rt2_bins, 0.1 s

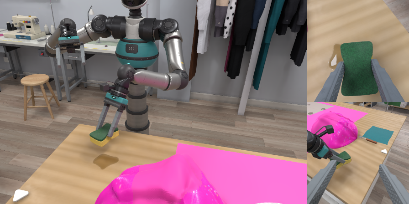R 421 -139 285, 77 45 -45, 49 -87 -5, 80. L 556 43 86, 54 -22 -81, -37 -93 1, 49. Camera 1210 372 601, -86 -19 -48, -23 97 2

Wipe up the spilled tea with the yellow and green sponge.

0 128 128 128 128 128 128 0 138 139 122 127 126 127 102
